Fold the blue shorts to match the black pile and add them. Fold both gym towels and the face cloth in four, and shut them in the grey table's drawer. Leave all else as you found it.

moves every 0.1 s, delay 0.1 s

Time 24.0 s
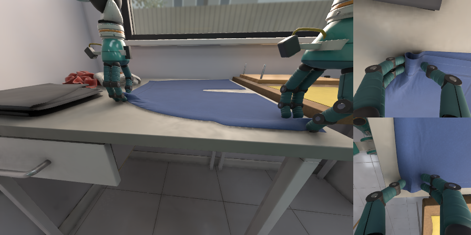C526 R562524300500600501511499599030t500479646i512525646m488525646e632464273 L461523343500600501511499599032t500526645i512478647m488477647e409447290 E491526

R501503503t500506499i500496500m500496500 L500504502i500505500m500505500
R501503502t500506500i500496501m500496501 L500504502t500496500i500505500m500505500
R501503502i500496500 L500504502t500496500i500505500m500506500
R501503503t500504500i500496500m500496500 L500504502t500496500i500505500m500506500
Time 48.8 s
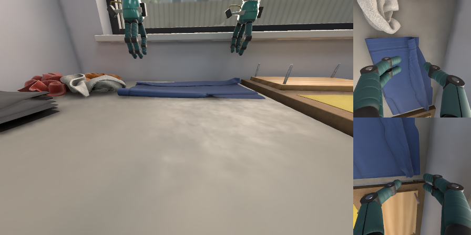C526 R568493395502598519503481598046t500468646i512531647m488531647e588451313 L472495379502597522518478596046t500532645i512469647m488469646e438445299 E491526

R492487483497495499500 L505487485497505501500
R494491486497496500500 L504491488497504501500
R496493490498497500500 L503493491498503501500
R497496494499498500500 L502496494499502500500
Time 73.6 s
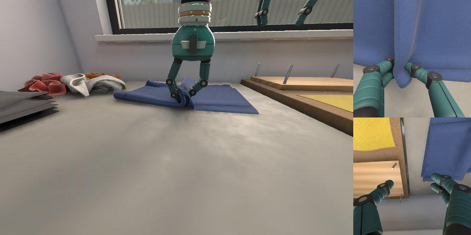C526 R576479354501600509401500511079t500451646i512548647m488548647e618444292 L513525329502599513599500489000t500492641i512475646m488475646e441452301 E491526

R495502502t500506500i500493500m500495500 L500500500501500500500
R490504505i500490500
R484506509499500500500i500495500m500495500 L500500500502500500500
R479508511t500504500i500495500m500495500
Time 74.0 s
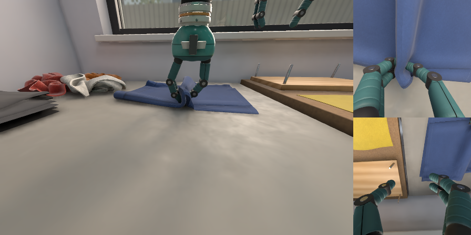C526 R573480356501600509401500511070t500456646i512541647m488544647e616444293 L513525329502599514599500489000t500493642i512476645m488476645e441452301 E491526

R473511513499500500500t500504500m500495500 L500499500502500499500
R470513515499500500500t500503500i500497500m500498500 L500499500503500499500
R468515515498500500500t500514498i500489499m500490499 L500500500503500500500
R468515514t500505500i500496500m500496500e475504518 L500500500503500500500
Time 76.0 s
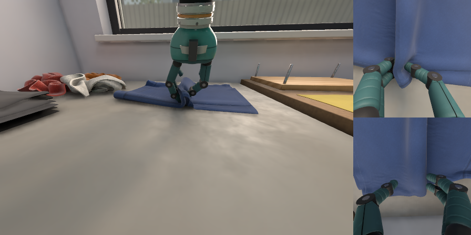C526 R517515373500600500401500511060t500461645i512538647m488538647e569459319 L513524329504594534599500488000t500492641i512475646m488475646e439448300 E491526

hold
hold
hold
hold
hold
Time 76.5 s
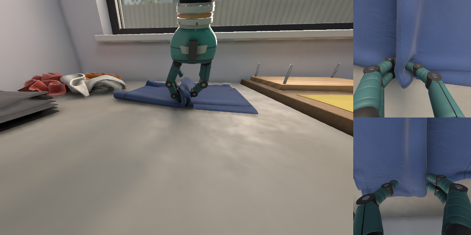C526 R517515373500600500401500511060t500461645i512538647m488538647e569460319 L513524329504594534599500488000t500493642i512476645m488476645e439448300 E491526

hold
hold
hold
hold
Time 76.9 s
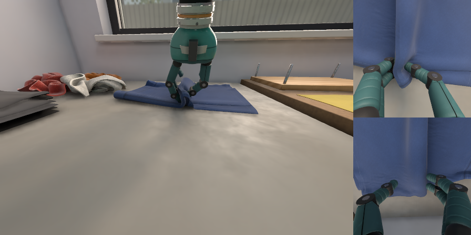C526 R517515373500600500401500511060t500461645i512538647m488538647e569460319 L513524329504594534599500488000t500492641i512475646m488475646e439448300 E491526

hold
hold
R499500500
R498503500
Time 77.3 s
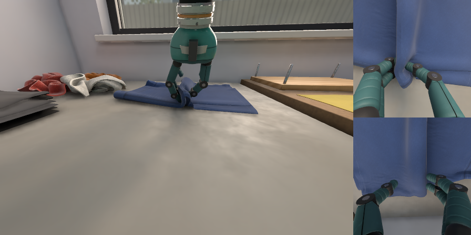C526 R517515373500600500401500511060t500461645i512538647m488538647e569460319 L513524329504594534599500488000t500493642i512476645m488476646e439448300 E491526

R496506499
R496510499
R496513499
R498516499
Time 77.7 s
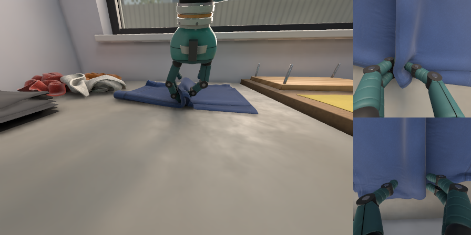C526 R516518372500600500401500511060t500461645i512538647m488538647e568461319 L513524329504594534599500488000t500493641i512475646m488475646e439448300 E491526

R500515499
R500512500
R500509501
R500505500
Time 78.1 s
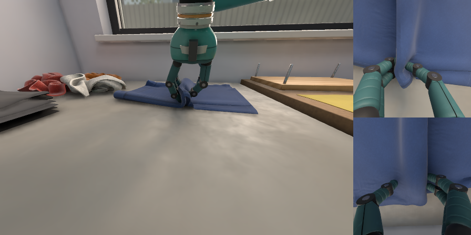C526 R515524372500600500401500511060t500461645i512538647m488538647e568464319 L513524329504594534599500488000t500493642i512475645m488476646e439448300 E491526

hold
hold
hold
hold
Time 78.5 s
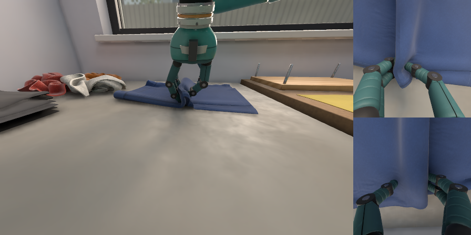C526 R515524372500600500401500511060t500461645i512538647m488538647e568465319 L513524329504594534599500488000t500493641i512475646m488475646e439448300 E491526

Rt500503500i500497500m500497500
Rt500505500i500495500m500495500
hold
Rt500505500i500495500m500495500
Rt500505500i500495500m500495500
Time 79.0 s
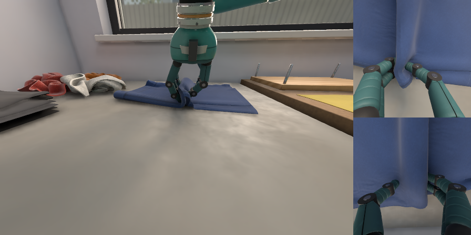C526 R516524372500600500401500511053t500465645i512534647m488534647e568465319 L513524329504594534599500488000t500492641i512475646m488475646e439448300 E491526

Rt500505500i500495500m500495500
Rt500505500i500495500m500495500
Rt500505500i500495500m500495500
Rt500505500i500495500m500495500
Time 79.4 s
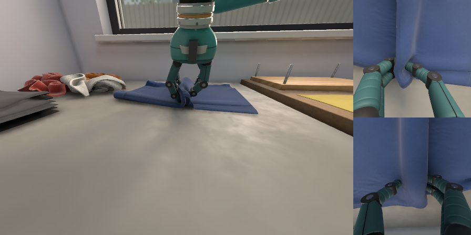C526 R516524372500600500401500511043t500470645i512529647m488529647e568465319 L513524329504594534599500488000t500493642i512476645m488476646e439448300 E491526

Rt500505500i500495500m500495500
Rt500505500i500495500m500495500
Rt500505500i500495500m500495500
Rt500505500i500495500m500495500
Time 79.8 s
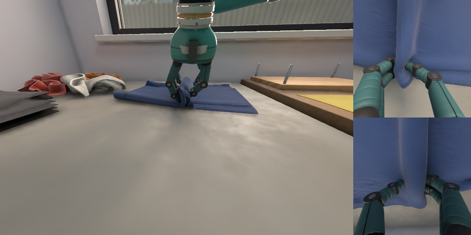C526 R516524372500600500401500511032t500475646i512524647m488524647e568465319 L513524329504594534599500488000t500492641i512475646m488475646e439448300 E491526

Rt500506500i500495500m500495500
Rt500506500i500495500m500494500
Rt500506500i500494500m500494500
Rt500507500i500494500m500494500
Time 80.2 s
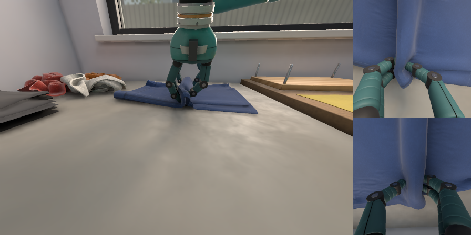C526 R516524372500600500401500511023t500479646i512519647m488520647e568465319 L513524329504594534599500488000t500493642i512476645m488476646e439448300 E491526

Rt500507499i500494499m500494499
Rt500508499i500494500m500493500
Rt500503498i500494499m500493499
Ri500494499m500493499
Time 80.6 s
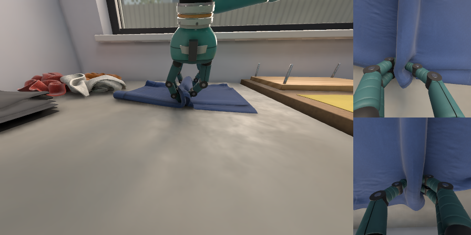C526 R516524372500600500401500511015t500482647i512514647m488515647e568465319 L513524329504594534599500488000t500492641i512475646m488475646e439448300 E491526

Ri500493499m500492499
Rt500503499i500493499m500492499
Rt500503499
Rt500503499i500493499m500492499
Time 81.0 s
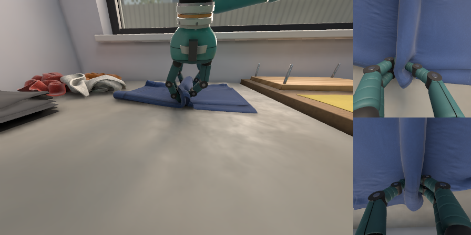C526 R516524372500600500401500511013t500480646i512510647m488511648e568465319 L513524329504594534599500488000t500493642i512476645m488476646e439448300 E491526

Rm500492499
Ri500493499m500491498
Rt500504499i500493499
Rt500514495i500490496m500488495
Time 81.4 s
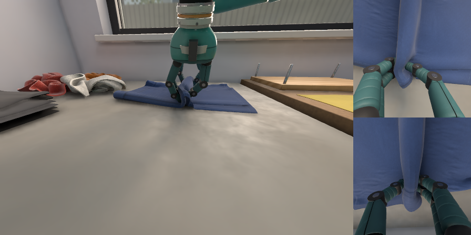C526 R515524372500600500401500511011t500479647i512506648m488507648e568465319 L513524329504594534599500488000t500492641i512475646m488475646e439448300 E491526

Rt500527488i500482490m500480489
Rt500536480i500475484m500474484
Ri500476485
hold
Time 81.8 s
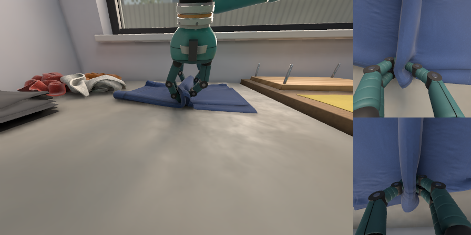C526 R516524372500600500401500511004t500482646i512503646m488503647e568465319 L513524329504594534599500488000t500493642i512476646m488476645e439448300 E491526

hold
hold
hold
hold
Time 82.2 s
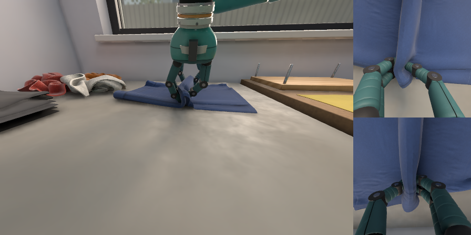C526 R516524372500600500401500511004t500482646i512503646m488504647e568465319 L513524329504594534599500488000t500492641i512475646m488475646e439448300 E491526

hold
hold
hold
hold
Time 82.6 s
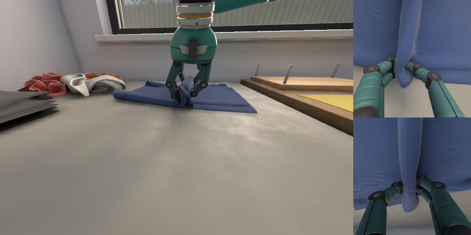C526 R516524372500600500401500511004t500482646i512503646m488504647e568465319 L513524329504594534599500488000t500493642i512476645m488476645e439448300 E491526

hold
hold
hold
hold
hold
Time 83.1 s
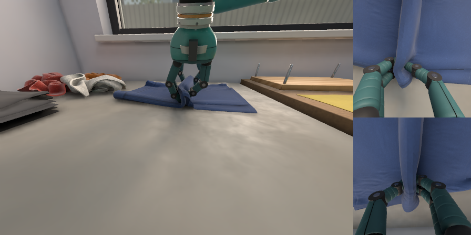C526 R516524372500600500401500511004t500482646i512503646m488504647e568465319 L513524329504594534599500488000t500492641i512475646m488475646e439448300 E491526

hold
hold
hold
hold
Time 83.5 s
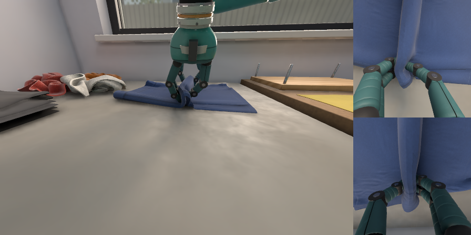C526 R516524372500600500401500511004t500482646i512503646m488504647e568465319 L513524329504594534599500488000t500493642i512476645m488476645e439448300 E491526

hold
hold
hold
hold
R500496500 L500496499
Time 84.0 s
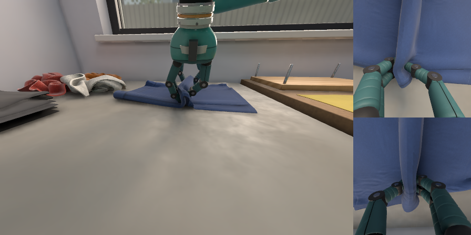C526 R516524372500600500401500511004t500482646i512503646m488504647e568465319 L513524329504594534599500488000t500492641i512475646m488475646e439448300 E491526

R499491499501500500500 L500490498499499500500
R498485498502500500500e503489499 L500484497498499500500
R497481496502500500500e503486499 L500480496497500500500
R496477495503500500500 L500474495497500500500
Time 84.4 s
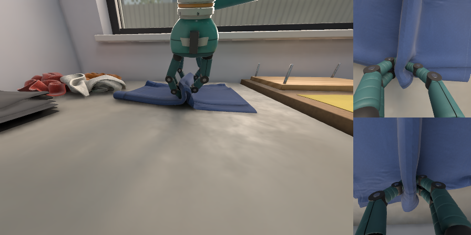C526 R515521372500600502401500511004t500482646i512503646m488504647e569463319 L513521328504595532599500489000t500493642i512476645m488476645e439446300 E491526

R496474493503500500500 L499470494497500500500
R496471493504500500500 L498468493498500500500
R495472492504500500500 L498470492498500500500
R495473491503500499500 L498470491498500500500
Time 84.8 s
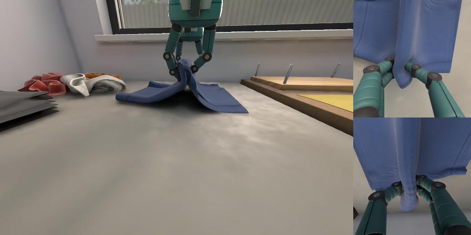C526 R513510369500600506401500511004t500482645i512503646m488504647e571456318 L513509326504596529599499489000t500492641i512475646m488475646e437440298 E491526

R495473491503500499500 L497469491498500501500
R495474490504500500500i500477486 L496470491498500501500
R495474489504500500500 L496470491
R496478490503500499500e502485496 L496474491499500500500e496484492
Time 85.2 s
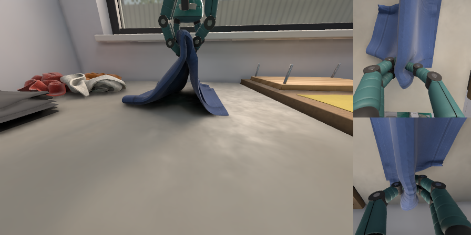C526 R511498365501599512401500511004t500482645i512502646m488504647e572451317 L512496322503597526599500489000t500493642i512476645m488476645e436434295 E491526

R496481491503500500500 L496478492499500500500
R497486493503500500500 L496484493
R498490495 L498488495
R499495498 L499494498
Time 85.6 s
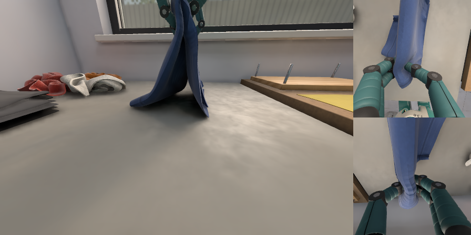C526 R510490362501599517401500511004t500482645i512502646m488504647e573445316 L510486318503597524599499489000t500492641i512475646m488475646e434428293 E491526

hold
hold
Li500520493
hold
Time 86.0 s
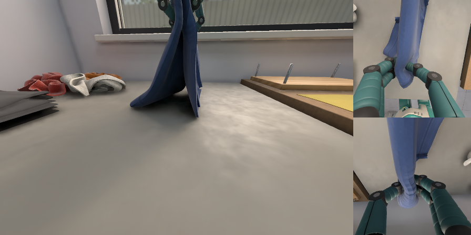C526 R509489361502599517401500511004t500482645i512502646m488504647e573445316 L510485318503597524599500489000t500493642i512476646m488476645e433428292 E491526

hold
hold
R500498500 L500498499
R500493500501500500500e499502501 L500492499e500499501
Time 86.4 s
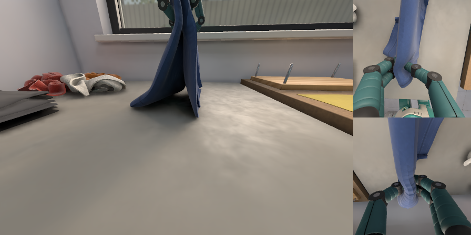C526 R509489361502599517401500511004t500482645i512502646m488504647e573445316 L510485318503597524599500489000t500492641i512475646m488475646e433428292 E491526

R500484499e497500501 L500484499e500496502
R499476500e496494500 L500477499501500500500e501490501
R500471500501501500500e494488498 L500472499e501484498
R500471499e494486497 L500472499501499501500e502482497
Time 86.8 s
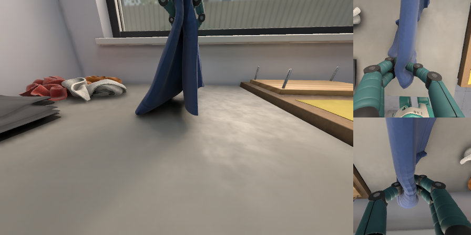C525 R505480358501598518401499510004t500482645i512502646m488504647e568442313 L506476315503597525599500490000t500493642i512476646m488476645e430424289 E491526

R501473499501500500500e495483495 L500473500e502480495
R500475500e496481494 L500476499501500500500e500478494
R500479500501500500500e496482493 L500479499e500480493
R500480499e495483492 L500479499e501481492
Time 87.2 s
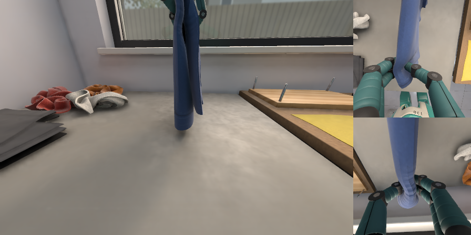C525 R505479356501598519401499510004t500482645i512502646m488504647e566446309 L506476312502596526600500490000t500492641i512475646m488475646e430427284 E491526

R500476500501500500500e494480490 L500477500e502478490
R500478500e492480489 L500479499e502478489
R500483500e491483488 L500482499e502481488
R500485500e489485486 L500483500e503483487
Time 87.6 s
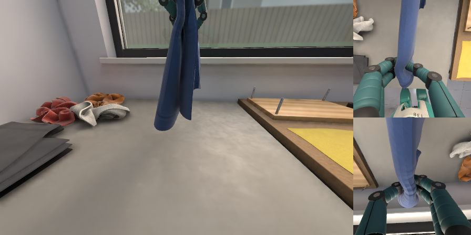C526 R504483353501598520401499511004t500482645i512502646m488504647e562452303 L505481310502596526600500490000t500493642i512476646m488476645e431432279 E491526

R500491501500500500500e486487483 L500489501499500500500e504486485
R500502502498500499500e485495486 L499499502498500500500e504494489
R500508502e490504494 L499504502e501502496
R500511502 Lm500523492
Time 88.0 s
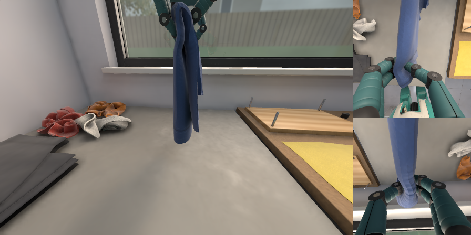C526 R508487352502598519401499511004t500482645i512502646m488504647e560454295 L509484309503597525599500489000t500492641i512475646m488475646e436434272 E491526

L500498501500500500500
hold
hold
hold
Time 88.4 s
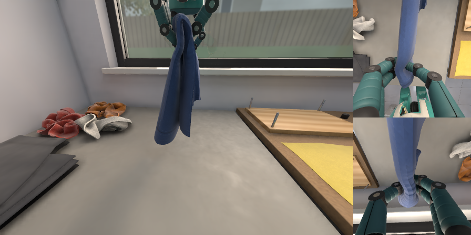C526 R508491353502598517401500511004t500482645i512502646m488504647e559458295 L509487310503597524599500489000t500494642i512476646m488476646e436437272 E491526

hold
hold
Li500521492
hold
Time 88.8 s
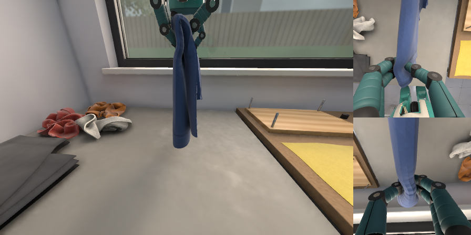C526 R508491353502598517401500511004t500482645i512502646m488504647e559458295 L509487310503597524599500489000t500492641i512475646m488475646e436437273 E491526

hold
hold
hold
hold
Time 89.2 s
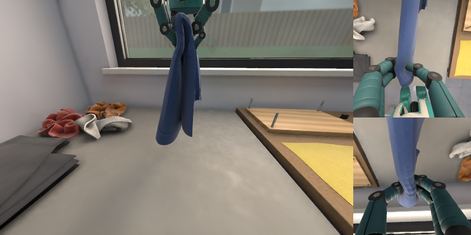C526 R508491353502598517401500511004t500482645i512502646m488504647e559458295 L509486310503597524599500489000t500494642i512476646m488476646e436437273 E491526

hold
hold
hold
hold
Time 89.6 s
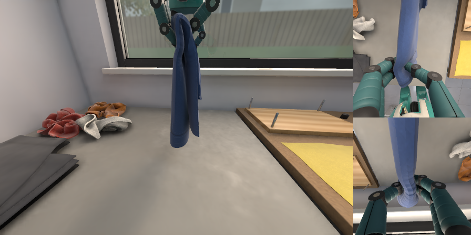C526 R508491353502598518401500511004t500482645i512502646m488504647e559458295 L509486310503597524599500489000t500492641i512475646m488475646e436437273 E491526

hold
hold
hold
hold
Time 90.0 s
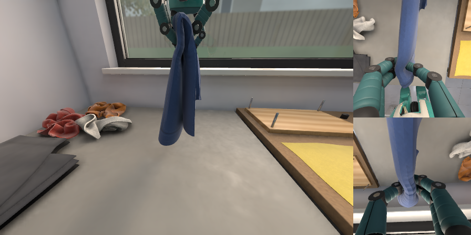C526 R508491353502598518401500511004t500482645i512502646m488504647e559457295 L509486310503597524599500489000t500494642i512476646m488476646e436437273 E491526

hold
hold
hold
hold
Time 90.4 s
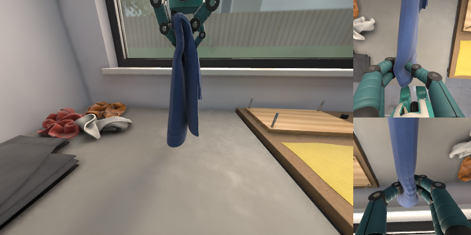C526 R508491353502598518401500511004t500482645i512502646m488504647e559457295 L509486310503597524599500489000t500492641i512475646m488475646e436437273 E491526

hold
hold
hold
hold
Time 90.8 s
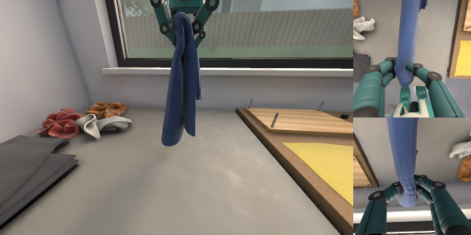C526 R508491353502598518401500511004t500482645i512502646m488504647e559457295 L509486310503597524599500489000t500494642i512476646m488476646e436437273 E491526

hold
hold
hold
hold
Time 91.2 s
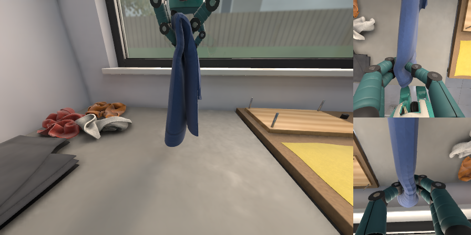C526 R508491353502598518401500511004t500482645i512502646m488504647e559457295 L509486310503597524599500489000t500492641i512475646m488475646e436437273 E491526

hold
hold
hold
hold
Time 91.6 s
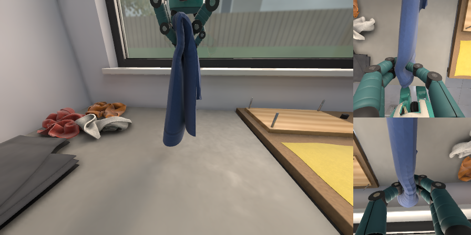C526 R508491353502598518401500511004t500482645i512502646m488504647e559457295 L509486310503597524599500489000t500494642i512476646m488476646e436437273 E491526

hold
hold
hold
hold
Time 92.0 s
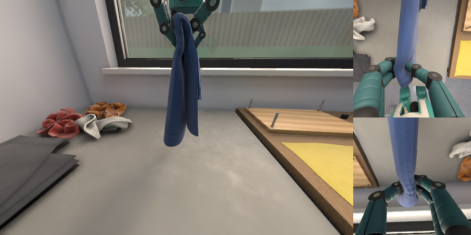C526 R508491353502598518401500511004t500482645i512502646m488504647e559457295 L509486310503597524599500489000t500492641i512475646m488475646e436437273 E491526

B497501508
B492504523
B486508541
B481510555
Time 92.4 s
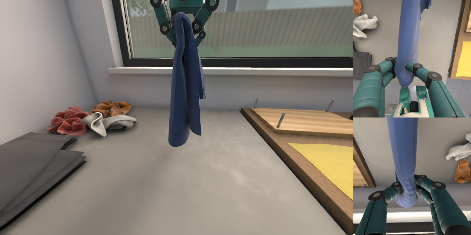C526 R505493354502598517400500510004t500482645i512502646m488504647e559459296 L506488311502597524600500491000t500494642i512476646m488476646e435438274 E491526

B479510561
B480510559
B483509549
B488506534
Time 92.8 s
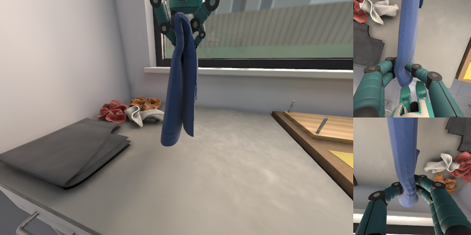C525 R504494354502598518400500509004t500482645i512502646m488504647e559461297 L505489310502597524600500491000t500492641i512476646m488476646e435440275 E491526

B495502515
hold
hold
hold
